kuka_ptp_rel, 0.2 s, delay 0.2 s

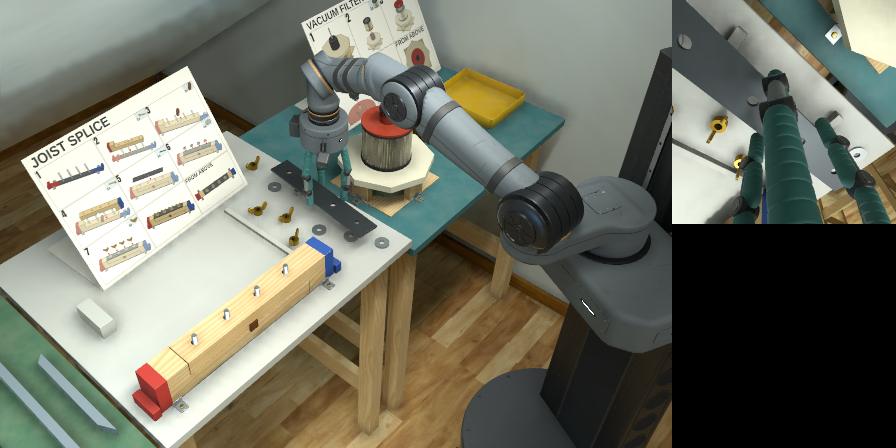R joints -2 70 66 47 -22 79 -21, 406 -466 55, 0 0 -100, -94 -35 0, 71. Torso joints 708. Base. Camera 820 678 1107, -26 -68 -69, -93 36 -1

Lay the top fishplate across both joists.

PTP_REL {A1 -3.04, A2 -1.15, A3 -1.34, A4 -1.70, A5 -1.59, A6 4.01, A7 11.60}
GRIP(59.3)
